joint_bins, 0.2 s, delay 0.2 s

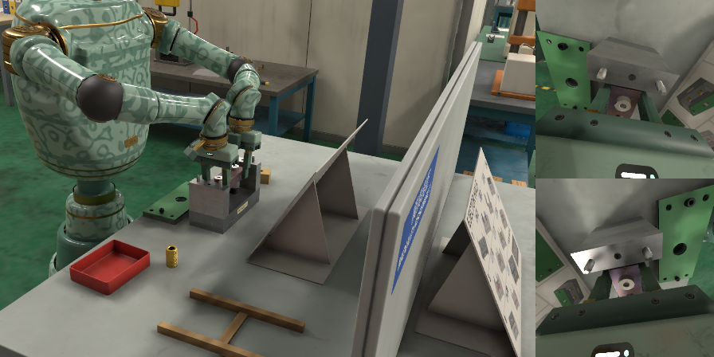R joints 89 25 -103 96 108 -80 5, 460 -63 103, 0 14 -99, -100 1 0, 44. L joints 72 22 -79 93 103 -103 9, 462 46 102, -1 -14 -99, 100 -2 0, 44. Torso joints 365. Base. Camera 1040 -1167 687, -34 85 -41, 92 39 5

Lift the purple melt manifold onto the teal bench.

131 129 129 131 131 126 130 54 131 129 128 131 132 126 131 54 128 128 128 128
